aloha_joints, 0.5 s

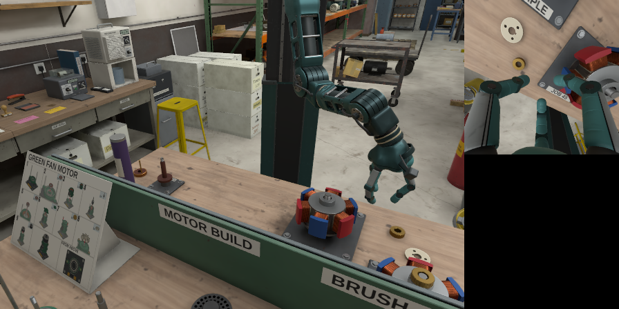R joints -28 14 85 28 -71 133, 438 242 897, -1 -1 -100, -31 -95 1, 48, tips 0 -32 153, 28 16 152, -28 16 152. Torso joints 809. Base. Camera 1159 -12 1383, -87 -16 -47, -17 98 -3
[-0.482, 0.246, 1.487, 0.492, -1.245, 2.322, 0.33, 0.000, -0.032, 0.153, 0.028, 0.016, 0.152, -0.028, 0.016, 0.152, 0.809, 0.000, 0.000, 0.000]

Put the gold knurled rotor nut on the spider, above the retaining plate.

[-0.680, 0.335, 1.093, 0.285, -0.776, 2.689, 0.32, 0.000, -0.032, 0.153, 0.028, 0.016, 0.152, -0.028, 0.016, 0.152, 0.809, 0.000, 0.000, 0.000]
